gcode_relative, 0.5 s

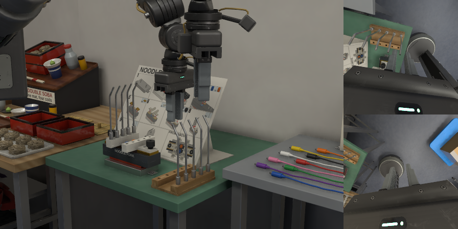R 440 -401 351, -1 0 -100, -17 -99 0, 28. L 511 -54 216, 0 0 -100, -87 -49 0, 20. Base. Camera 65 -1295 549, 32 92 -24, 94 -33 0

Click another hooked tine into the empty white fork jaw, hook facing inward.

T2 G91 G1 X-0.6 Y1.3 Z-28.7 A0.0 B0.0 C0.5 S20.2
